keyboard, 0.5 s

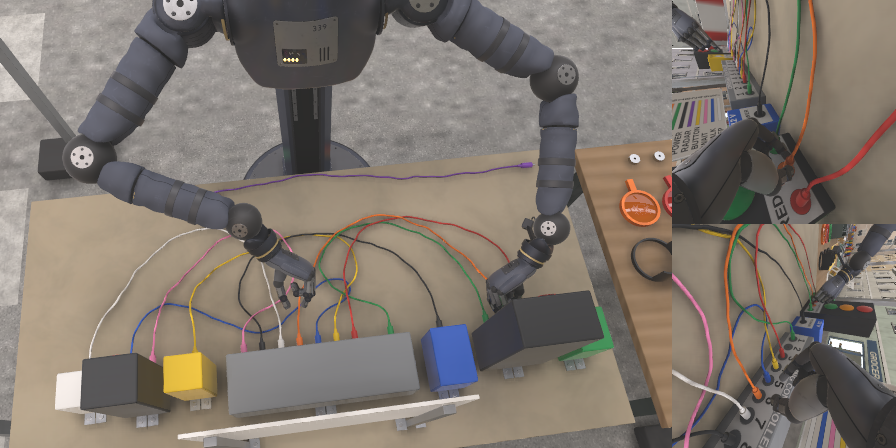R -59 1157 301, 0 67 -74, 98 14 12, 11, tips 15 28 124, 15 65 125, 6 44 74, -10 40 66, -21 39 60. L 415 1224 299, 18 66 -73, 98 -14 12, 0, tips 14 -37 123, 18 -58 125, 7 -45 62, -10 -43 55, -22 -42 51. Base. Camera 1274, 2 92 39, 100 -2 0

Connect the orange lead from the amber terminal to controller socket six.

L> d1 r3 s1
